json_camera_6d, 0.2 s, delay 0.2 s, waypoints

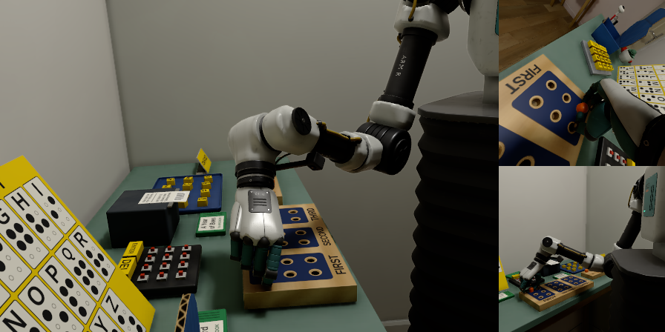R 20 173 623, -8 96 26, 11 27 -96, 8, tips 18 31 107, 18 62 108, 6 45 65, -10 42 58, -22 41 53. Base. Camera 365, -6 -96 -27
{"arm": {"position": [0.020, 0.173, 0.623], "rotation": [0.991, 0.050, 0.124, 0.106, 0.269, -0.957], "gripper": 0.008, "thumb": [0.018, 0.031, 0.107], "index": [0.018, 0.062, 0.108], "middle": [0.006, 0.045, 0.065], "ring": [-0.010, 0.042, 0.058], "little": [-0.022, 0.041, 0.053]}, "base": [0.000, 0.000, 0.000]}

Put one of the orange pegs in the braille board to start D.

{"arm": {"position": [0.020, 0.169, 0.623], "rotation": [0.993, 0.040, 0.113, 0.098, 0.267, -0.959], "gripper": 0.013, "thumb": [0.018, 0.026, 0.107], "index": [0.018, 0.066, 0.108], "middle": [0.006, 0.044, 0.065], "ring": [-0.010, 0.042, 0.058], "little": [-0.021, 0.041, 0.053]}, "base": [0.000, 0.000, 0.000]}
